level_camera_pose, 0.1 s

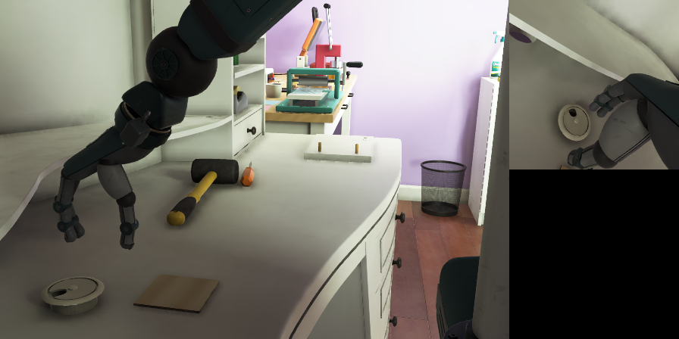R -189 244 626, 0 100 0, -93 0 36, 62, tips 15 8 124, 21 85 126, 4 86 125. Camera 351, 0 25 97, 100 0 0
R453561406500600500407500536062t500500500i500500500m500500500

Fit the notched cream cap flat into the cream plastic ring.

done
